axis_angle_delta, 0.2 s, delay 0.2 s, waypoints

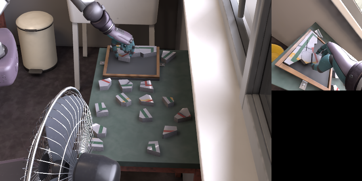R 575 166 41, 2 -2 -100, 98 -21 2, 24, tips 15 20 124, 16 73 125, 7 45 62, -10 43 56, -22 41 51. Base. Camera 235 -1382 1052, 20 77 -60, 97 -24 1

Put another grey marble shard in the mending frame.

position: 0.2 0.1 -0.6; rotation: 0.99 -0.12 -0.03 0.6; gripper: 0.9; thumb: 0.1 1.7 -0.4; index: 0.2 -1.8 -0.4; middle: 0.0 0.0 0.1; ring: 0.0 -0.1 0.0; little: 0.0 0.0 0.1
base: 0.0 0.0 0.0
